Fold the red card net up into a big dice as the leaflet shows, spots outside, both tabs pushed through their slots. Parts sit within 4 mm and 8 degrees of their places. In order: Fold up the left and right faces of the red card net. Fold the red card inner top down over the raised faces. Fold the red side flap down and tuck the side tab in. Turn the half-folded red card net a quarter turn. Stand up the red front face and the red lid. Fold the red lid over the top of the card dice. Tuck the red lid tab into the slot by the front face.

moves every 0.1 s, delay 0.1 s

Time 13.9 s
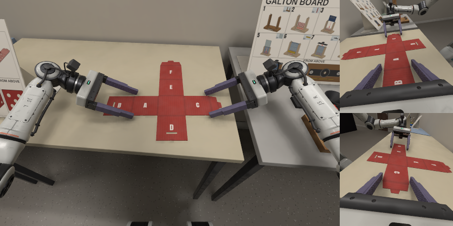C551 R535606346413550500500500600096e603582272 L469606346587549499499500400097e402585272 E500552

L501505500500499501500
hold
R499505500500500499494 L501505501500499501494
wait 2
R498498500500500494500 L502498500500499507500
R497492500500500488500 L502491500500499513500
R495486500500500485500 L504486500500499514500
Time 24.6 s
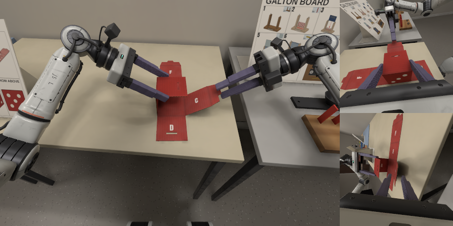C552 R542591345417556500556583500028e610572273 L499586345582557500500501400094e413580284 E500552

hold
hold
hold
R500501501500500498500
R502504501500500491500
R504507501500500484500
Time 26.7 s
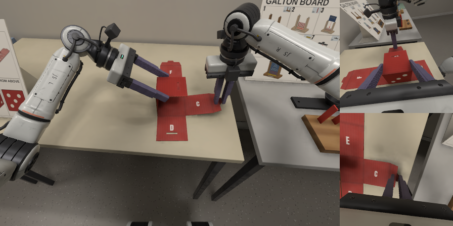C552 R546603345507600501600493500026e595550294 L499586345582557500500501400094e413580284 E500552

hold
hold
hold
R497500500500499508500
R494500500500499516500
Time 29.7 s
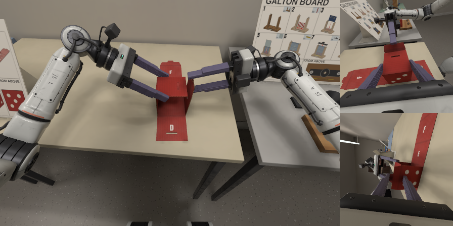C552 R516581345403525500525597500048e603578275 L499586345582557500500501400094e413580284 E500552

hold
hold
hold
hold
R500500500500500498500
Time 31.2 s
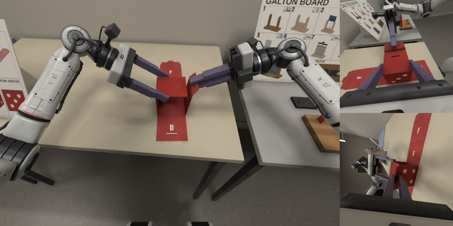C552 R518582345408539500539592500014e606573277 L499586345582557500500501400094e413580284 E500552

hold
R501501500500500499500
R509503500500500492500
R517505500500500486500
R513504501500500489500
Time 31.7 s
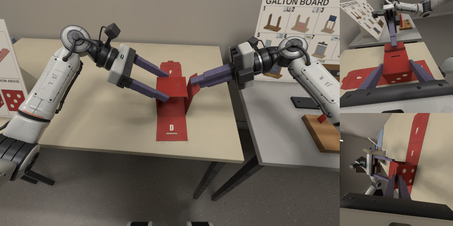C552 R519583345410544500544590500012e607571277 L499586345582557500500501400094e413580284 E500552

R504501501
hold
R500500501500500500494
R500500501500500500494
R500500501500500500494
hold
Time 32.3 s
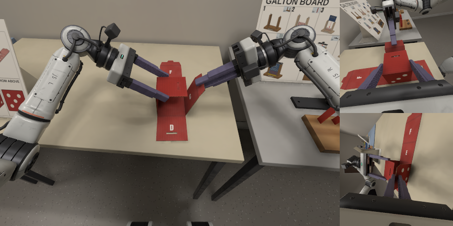C552 R523583345415552500552585500012e608568278 L499586345582557500500501400094e413580284 E500552

hold
hold
hold
hold
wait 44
R514509500500500493500
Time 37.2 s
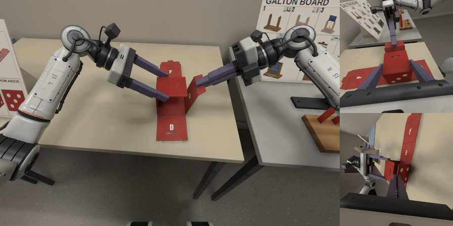C552 R523583345415552500552585500003e608567278 L499586345582557501500501400094e413580284 E500552

R528517500500500484500
R530522500500500481500
R525526500500500481500
R520528500500500481500
R514528500500500481500
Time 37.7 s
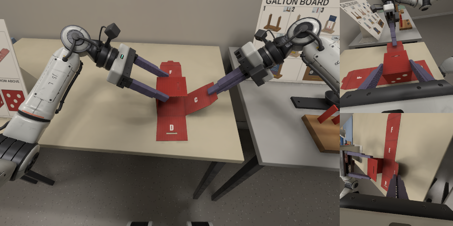C552 R536594345434575500575566500003e611562278 L499586345582557500500501400094e413580284 E500552

R508522500500500481500
R502511501500500481500
R495492500500500480500
R488474500500500480500
R480468500500500481500
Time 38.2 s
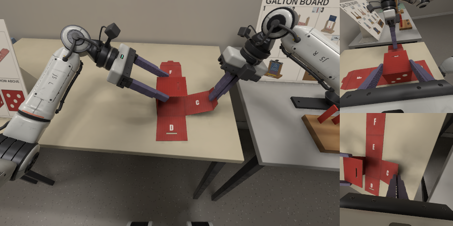C552 R537598345466594500594534500003e606556286 L499586345582557500500501400094e413580284 E500552

R474470500500500482500
R468474500500499482500e454461527
R467480500500500483521e453455522
R479489500500500490500e471472511
Re492492503
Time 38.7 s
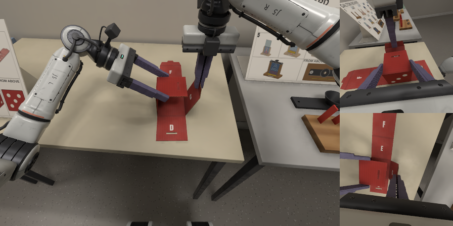C552 R523584345500600500600500500003e583536301 L499586345582557500500501400094e413580284 E500552

hold
hold
hold
R497499500500500500500
R485495500e489488502
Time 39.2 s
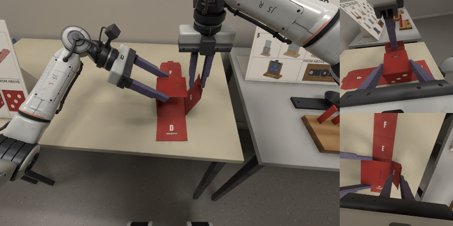C552 R522584345500600500600500500024e581535301 L499586345582557500500501400094e413580284 E500552

R474491501e479482504
R471491501
R474493500
R482499500
R488503500
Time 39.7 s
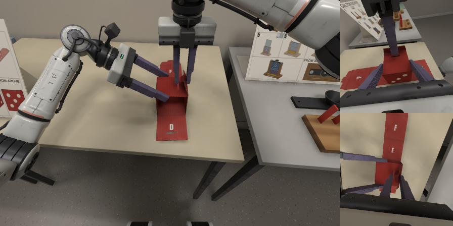C552 R509579345500600500600500500025e570528303 L498586345582557500500501400094e413580284 E500552

R493505500
R496505500
R497505501
R497505501
R498505501
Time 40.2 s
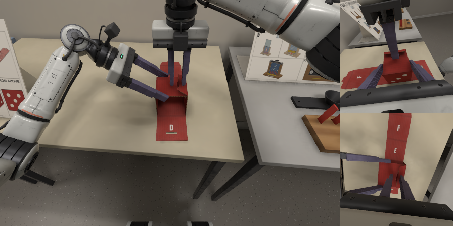C552 R506581345500600500600500500025e567529304 L498586345582558500500501400094e413580284 E500552

R499505500
R498506500
R498506500
hold
hold
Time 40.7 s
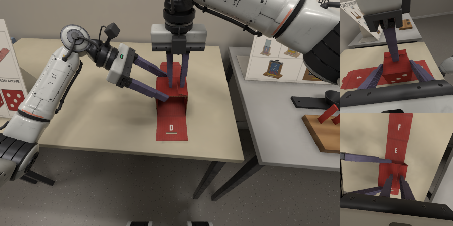C552 R506583345500600500600500500025e567530304 L498586345582557500500501400094e413580284 E500552

R499496500
R498489500500500501540
R493487501500500500540
R487490501500500500540
R490495500500500500540
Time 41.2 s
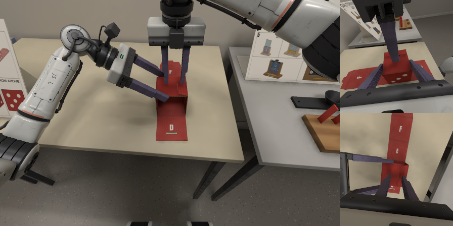C552 R503579345500600500600500500049e565528304 L498586345582557500500501400094e413580284 E500552

R497498500500500500540
R500500501500500500540
R500500501500500500540
hold
hold
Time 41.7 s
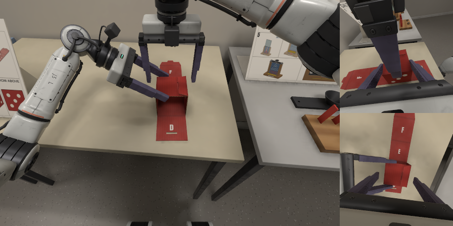C552 R502578345500600500600500500126e562527304 L499586345582557500500501400094e413580284 E500552

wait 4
R501501501
hold
hold
hold
R500516501500500500496 L500505500499500500521
R500532501500500500489
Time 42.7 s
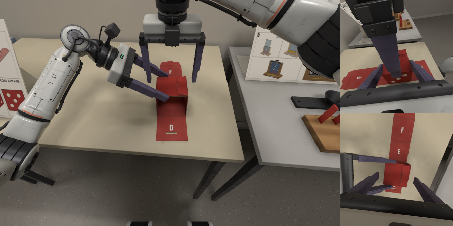C552 R502579345500600500600500500126e563527304 L499586345582557500500501400094e413580284 E500552

R500537501
R499533501500500500474 L496504500
R500521501 L478498500
L459486500
L451483500
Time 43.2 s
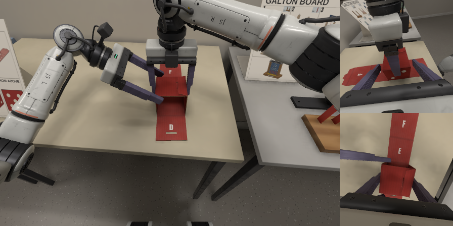C552 R502593346500600501600500500101e564534304 L492585345582557500500500400115e411580284 E500552

R502507496499499500494 L453485499
R510503480499492500500 L464495495e484498490
R518500465499483500500 L476505490500500499500
R515499474499472500500 L483509487
R505499490499463500500 L482510487500500498500
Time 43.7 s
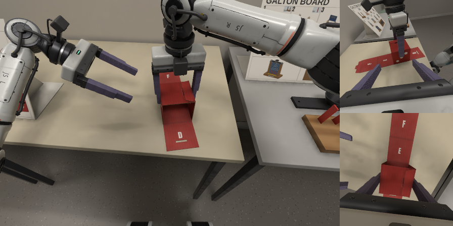C552 R506593336500600501598500518100e572535303 L471582342583556501501501400115e399578278 E500552

R500499498499459499500 L481511488
R500499500500458499500 L482510487499501498500
R501500500500458500500 L483509487
R500500500500459501500 L482510487500500499500
R500500500500459500500 L482510487500500499500
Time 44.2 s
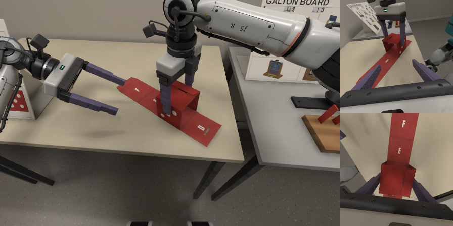C552 R507593335500600500556500583100e574535303 L461587335584554500500500400115e393581268 E500552

R501500497500460500500 L482510487500500498500
R510501481500469500500 L481510487
R517503467500479500500 L482510487500501499500
R513505475500489500500 L483509487500501498500
R505508491499497499520 L483509488
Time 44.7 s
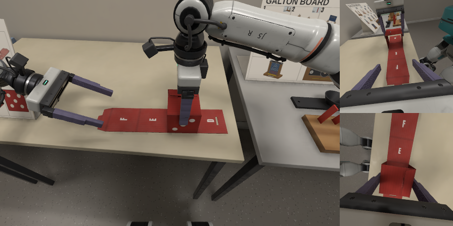C552 R511593326499600501501499600100e581536301 L451592328586551501500501400115e386582258 E500552

L489506493
hold
hold
R499501500500500500500
hold
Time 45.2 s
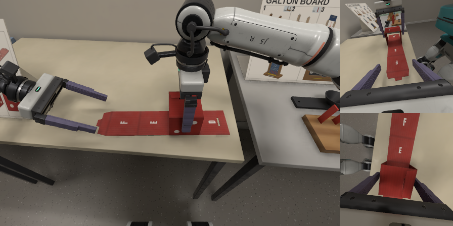C552 R512595325500600500500500600120e582537301 L447594325586550500500500400115e384582253 E500552

R502500500500500501500
R509501501500500507500
R517502501500500514500
R521502500500500517500
R521502500499500517497
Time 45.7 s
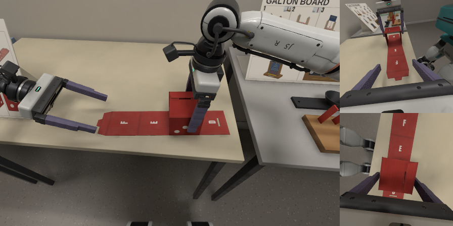C552 R517595325486599500500500600120e592539297 L447594325586550500500500400115e384582253 E500552

R520501500499500517500
R521501500500500517500
R521500500500500517500
R521500500499500517500
R521500500499500517500
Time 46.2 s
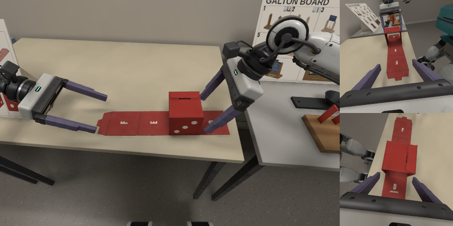C552 R529595325454589500499500600117e615547280 L447594325586550500500500400115e384582253 E500552

R521500500500500517500
R521500500500500517497
R522500500499500516500
R522499500499500516500
R522499500500500517500
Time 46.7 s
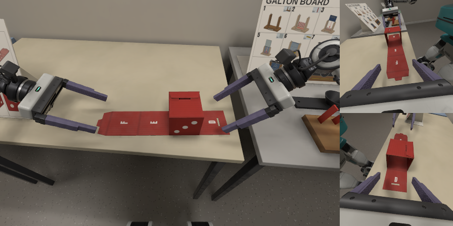C552 R541595325429570499499500600114e627552262 L447594325586550500500500400115e384582253 E500552

R522499501500500517500
R521498501500500516500
R513499500500500510500
hold
hold
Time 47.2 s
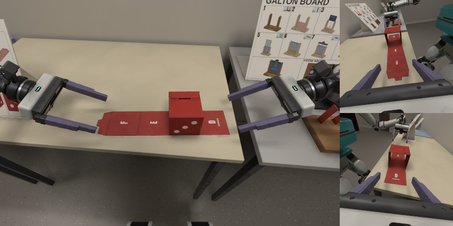C552 R550595325413549500500500600114e630554254 L447594325586550500500500400115e384582253 E500552

hold
R500500500
hold
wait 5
R493512500500500500496 L506513501500500500496
R487523501500500500495 L512524501500500500495
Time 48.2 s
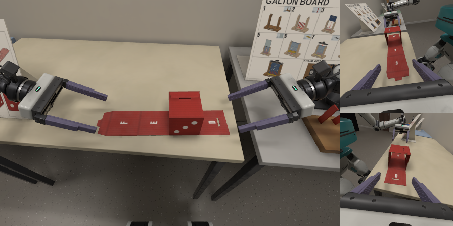C552 R550595325413550500500500600114e630554254 L448595325586550500500501400115e384582253 E500552

R488524502 L511524501
R493518501 L507518500500499500500e508509497
R496513500 L504514500
R498510500 L502510500
R499506500
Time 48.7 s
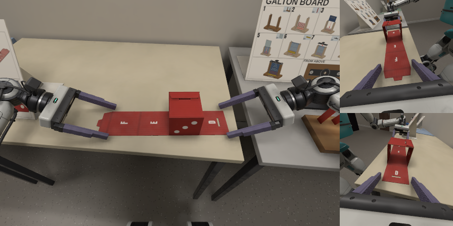C552 R545606326413550499499500600109e628559256 L452606325586550501501500400110e388587252 E500552

L500503500
hold
R500503500500500499484 L500503500500500500485
hold
hold
hold
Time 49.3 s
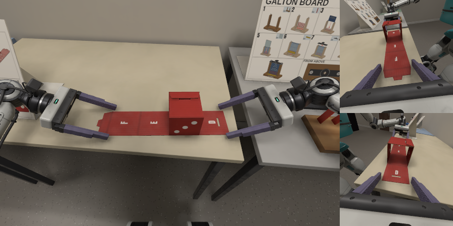C552 R545606326413550500499500600109e627560256 L452606326587549501501500400109e389588252 E500552

hold
hold
hold
R500503500500500500493 L500503500500500501494
hold
hold
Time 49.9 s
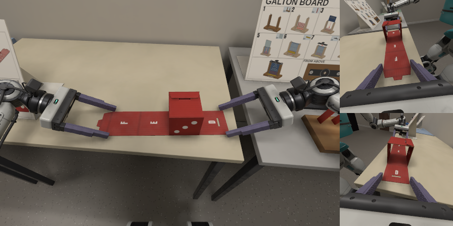C552 R545606326413549500500500600099e627560256 L452606325587549500501500400099e389588252 E500552

R499503500500500499504
R499500500500500496500 L501499500500500504500
R498494500500500491500 L502494500500500510500
R496489500500499487500 L503487500500500514500
R494486500500499485500 L505485500500500514500
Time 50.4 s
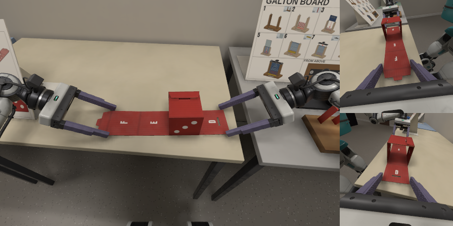C552 R545604326418558500500500600099e628558256 L452604325581558501501500400099e387586252 E500552

R493484499500500490500 L507484500500500510500
R491481499500500499500 L509481500
R487478499500499508500 L513478500500500497500
R484476499500499513500 L516477500500500495500
R480477499499500515500 L520478500500501494500
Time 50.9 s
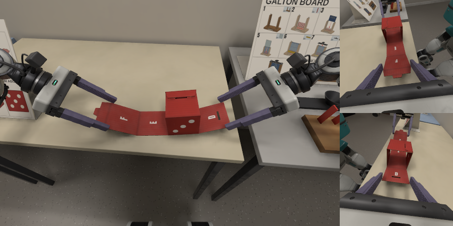C552 R542594326422563500499500600100e628553259 L456594325574568501501500400100e385580259 E500552

R477478499499500516500 L523479500500501493500
R475481500499500516500e497507502 L525482500500500494500
R474484500499501516500 L527486500500500494500
R475489500499501514500 L526489500499499494500
R477494500499500512500 L524492500499499495500
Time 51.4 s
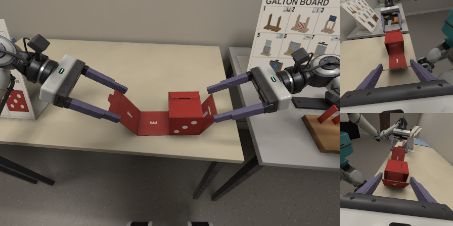C552 R529584326408540499499499600100e627557260 L468584326580560501500501400100e389581264 E500552

R483497500499500508500 L517496500499500497515
R492500500 L508498500
L503500500
hold
L500500500
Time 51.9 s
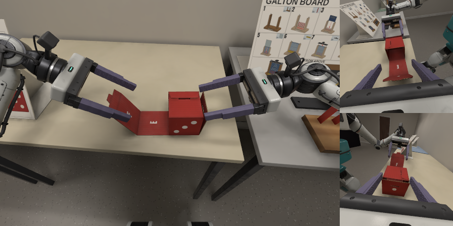C552 R524582326405531499499500600099e625561261 L474582325582558500500500400115e392582266 E500552

hold
L490502500
L473505500e491499489
L461507500500500501500e486497485
L457508500e485495485
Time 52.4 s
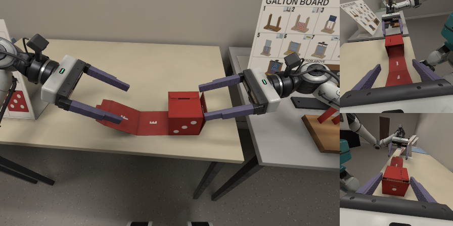C552 R524582326405531499499500600099e625561261 L466584325582558500501500400115e390582264 E500552

L458507499
L458507499500500501500
L468506500490493501480
L486503500473481500500
L497501500462473500460
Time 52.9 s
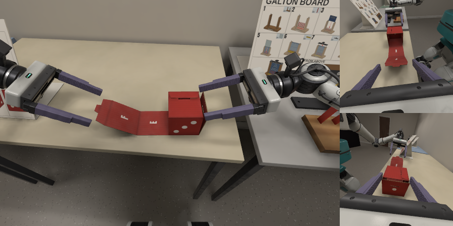C552 R524582326405531499499500600099e625561261 L445587325581558501509488401115e383578257 E500552

L500500500460471500500
L500500500459470500460
L501500500459470499463e496495499
L500500501459470499463
L500500501459470500500
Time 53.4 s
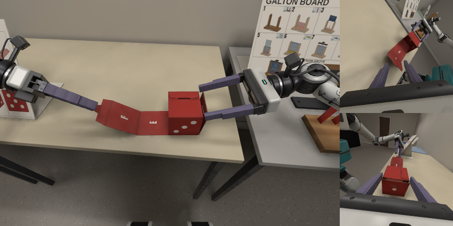C552 R524582326405531499499500600099e625561261 L445587325581559500553427456045e379574256 E500552

L500500500469477500500
L500500500485489500500
hold
hold
hold
L502506501501500498480
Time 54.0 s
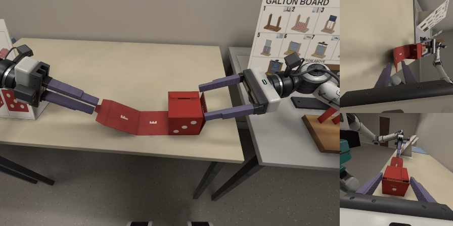C552 R524582326405531499499500600099e625561261 L445587325581559500559419501037e377571255 E500552

L503510501500500497464
L502507500
L501502500
hold
L500501500500500501500
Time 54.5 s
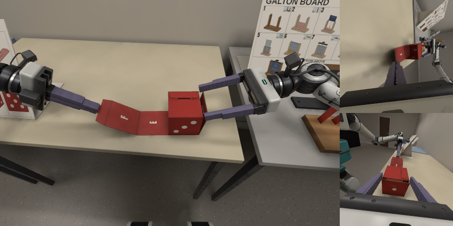C552 R524582326405531499499500600099e625561261 L446590325582557500557418501002e378573254 E500552

L497504500500500508500
L495507500500500516500
L495509500500500519500
L495510501500500519500
L495510501500500519500
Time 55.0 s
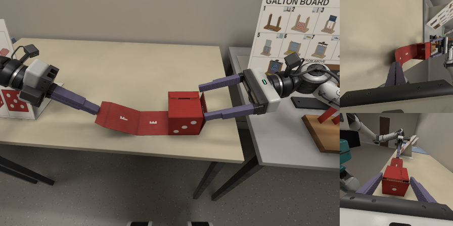C552 R524582326405530499499499600099e625561261 L445592325570572501572430500001e377569257 E500552

L496510500500500519500
L496511500500500519500
L497511500500500519500
L498510500500500519500e508492519
L498511501500500519500e506486519
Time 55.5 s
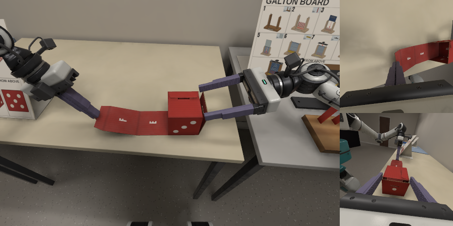C552 R524582326405531499499500600099e625561261 L442598325538592500592462500001e380565266 E500552

L498512501499500518500e507482520
L499510500499500518540e509481521
L500506499500500518540e512482522
R500501499500500500500 L501502500500500517540e514483522
L500500500500500510540
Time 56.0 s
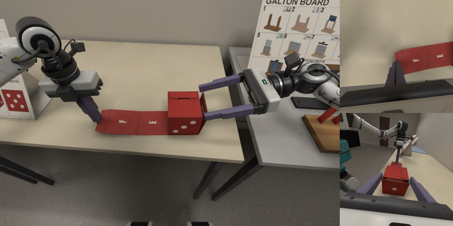C552 R524582326405531499499500600099e625561261 L441603325502600500600498500001e385556278 E500552

L500500500500500502540
L500501500499500499520
hold
L501500500500500500500
hold
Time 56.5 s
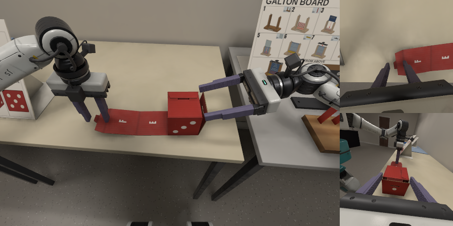C552 R524583326405531500499500600099e625561260 L441604326493600500600507501048e388554281 E500552

hold
hold
L502500500500500492500e489495491
L505499500500500484500
L506498500500500482500
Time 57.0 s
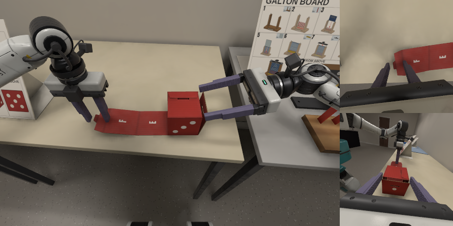C552 R524582326405530500499500600099e625561260 L442603326501600500600499501048e386553280 E500552

L507498500500500482500
L508497500500500482500
L509496500500500482500
L510495500500500482500
L511493501501500482500
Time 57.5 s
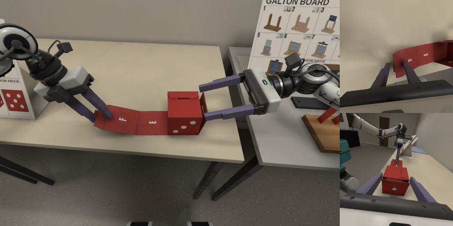C552 R524582326405531500499500600099e625561261 L447601325535594500594465500048e378554269 E500552

L511488501501500482500
L510482500500500482500
L510477500500500482500
L511475500500500482500
L514476500500500482500
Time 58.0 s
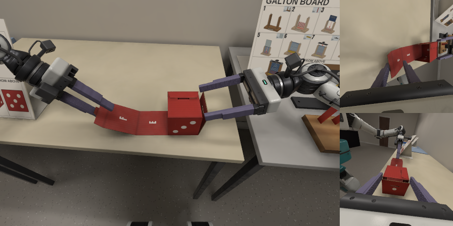C552 R524582326405531500499500600099e625561261 L452592325565576500576435500048e373555261 E500552

L516478501500500482500
L518480501500500482500
L520482500500500482500
L521484500500500482500
L521485500500500482500
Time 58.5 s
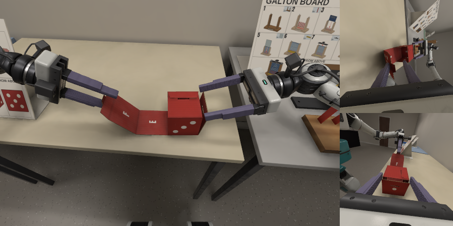C552 R524582326405531500499500600099e625561261 L462580326587550500550413500048e373559258 E500552

L522485500501500482500
L521488500501500483500
L514503500500500489500
L506518500
L502515500
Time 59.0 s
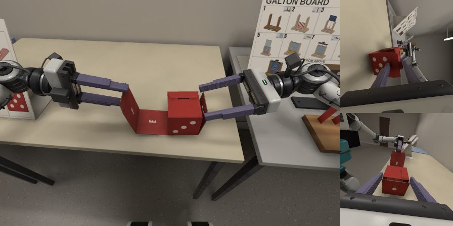C552 R524582326405531499499500600099e625561261 L472577326597525501525403500048e376567257 E500552

hold
hold
L500501500500500500478
hold
hold
